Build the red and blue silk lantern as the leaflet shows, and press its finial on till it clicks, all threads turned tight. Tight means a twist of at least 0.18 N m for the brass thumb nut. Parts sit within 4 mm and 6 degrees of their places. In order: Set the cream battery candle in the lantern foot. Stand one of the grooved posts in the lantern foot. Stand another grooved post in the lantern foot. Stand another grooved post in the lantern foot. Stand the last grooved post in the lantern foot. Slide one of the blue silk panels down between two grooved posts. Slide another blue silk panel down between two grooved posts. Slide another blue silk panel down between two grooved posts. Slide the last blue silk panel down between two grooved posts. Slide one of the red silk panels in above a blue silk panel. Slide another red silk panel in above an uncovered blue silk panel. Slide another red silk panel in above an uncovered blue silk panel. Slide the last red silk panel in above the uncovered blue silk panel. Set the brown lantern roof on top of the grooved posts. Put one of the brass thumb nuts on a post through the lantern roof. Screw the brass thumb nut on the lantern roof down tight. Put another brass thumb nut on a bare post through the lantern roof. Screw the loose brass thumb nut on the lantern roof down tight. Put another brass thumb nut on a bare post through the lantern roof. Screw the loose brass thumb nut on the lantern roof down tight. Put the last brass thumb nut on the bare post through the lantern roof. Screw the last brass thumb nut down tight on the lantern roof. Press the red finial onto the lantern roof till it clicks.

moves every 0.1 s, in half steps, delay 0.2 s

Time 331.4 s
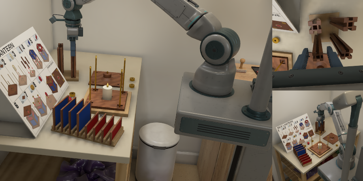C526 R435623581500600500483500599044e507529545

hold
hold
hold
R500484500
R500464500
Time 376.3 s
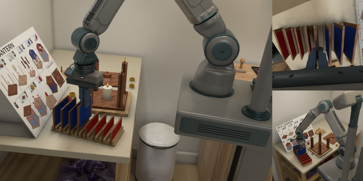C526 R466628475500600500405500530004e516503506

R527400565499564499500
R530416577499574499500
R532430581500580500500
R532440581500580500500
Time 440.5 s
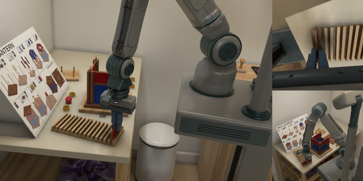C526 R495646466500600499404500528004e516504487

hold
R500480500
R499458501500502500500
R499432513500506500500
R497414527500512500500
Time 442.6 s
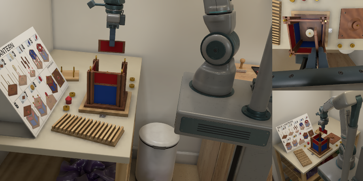C526 R482596539499600499498501600004e550485516

R500522500
R500508497500500500500
hold
hold
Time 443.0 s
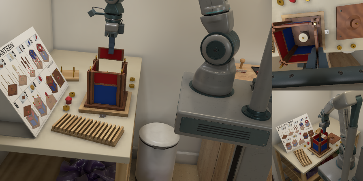C526 R482605543499600500505500600004e544488519

hold
R500502500
R500506500499500499500
R500510500
R500510500
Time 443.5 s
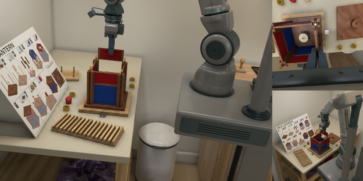C526 R482605543499600500505500600004e544488519

R500510500
R501512499
R500512500
R500508500
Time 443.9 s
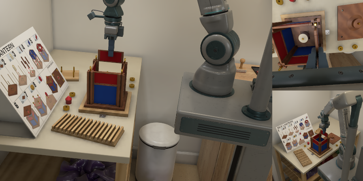C526 R482608543499600499505501600004e542489520

hold
hold
R500502500
R500512500
R500522500
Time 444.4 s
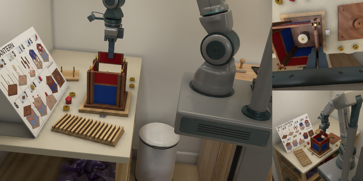C526 R482609543499600499505501600004e541490521

R500536500
R500542500
R500538500
R500526500
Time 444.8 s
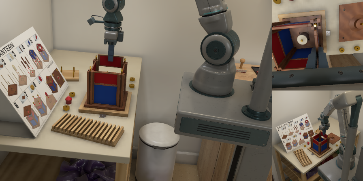C526 R482614543499600499505501600004e539491522

R500512500
hold
R500504500
hold
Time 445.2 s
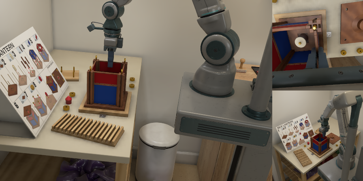C526 R482619543499600499505501600004e535493524

R500500500
hold
hold
hold
R500500500500500500515
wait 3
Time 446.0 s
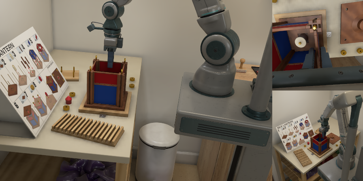C526 R481619543500600499505501600019e535493524

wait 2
R500484500
R500464503500500500503
R499440513
R497434527500500500512
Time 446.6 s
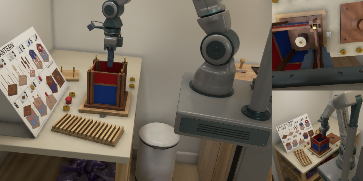C526 R481618543500600499505501600019e536493523

R493478561
R488534592500498500512
R485566611
R486570612501498499511
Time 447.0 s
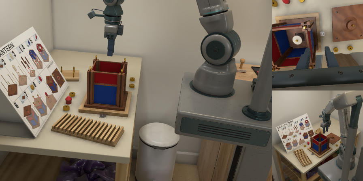C526 R481608549499600500505501600034e541490523

R489572607
R488576601501498501507
R489576588501498501500
R493572567
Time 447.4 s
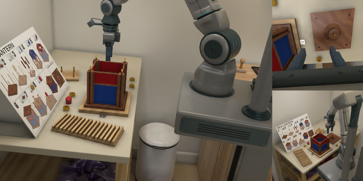C526 R477624575500600499504501600064e530502539

R496558540
R496540519
R499520507
hold
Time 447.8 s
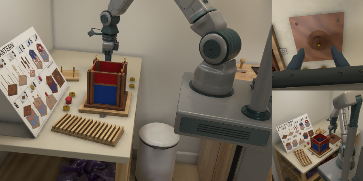C526 R475638587500600499503501600064e524515551

hold
R501498499500498500500
hold
hold
R499512499
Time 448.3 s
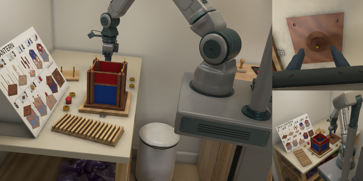C526 R475640588500600500503500600064e523516552

R499526499
R499538499
R499542501
R500538500
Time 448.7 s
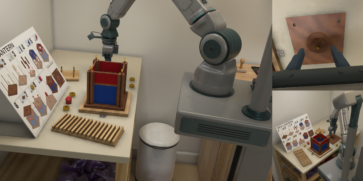C526 R475641588500600500502500600064e522518553

R500528500
R500514500
hold
hold
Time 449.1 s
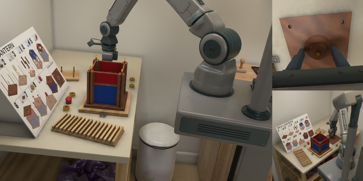C526 R475650588500600500502500600064e520523555

R500500500500500500460
R500500500500500500460
R500500500500500500460
R500500500500500500461
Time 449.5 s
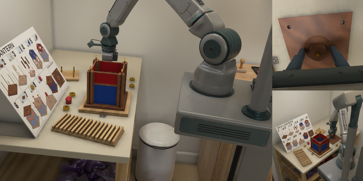C526 R475651588500600500502500600047e519523555

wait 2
R500482497
R501462493
R502434486
R503412476
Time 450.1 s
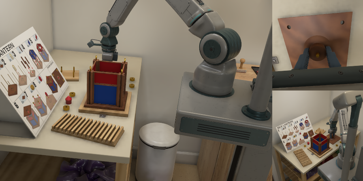C526 R475650588500600500502500600039e520522555

R504392463
R507384454
R505382450500502500500
R505384447
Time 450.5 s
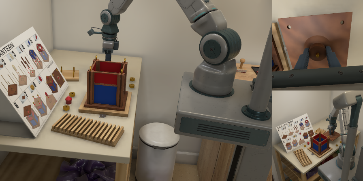C526 R476632583499600500502500600039e526510547

R507390439
R510396427
R512412413500502500500
R512434402
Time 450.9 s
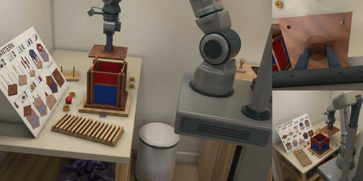C526 R478608571499600500503500600039e537496533

R512468402500502500500
R511496415499502499500
R508518444499502499500
R502526474
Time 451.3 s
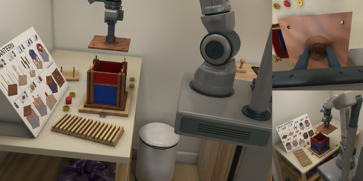C526 R480594552499600501504499600039e547487520

R501520493
hold
hold
hold
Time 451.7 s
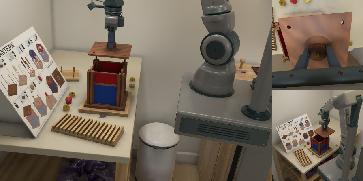C526 R481598544500600500505500600039e547487518

R500488494
R499476483
R498480458
R496494434
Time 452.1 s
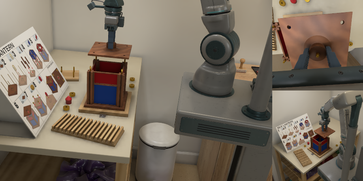C526 R481597544500600500505500600039e548486517

R496516431
R496534442
R497538468
R500530489
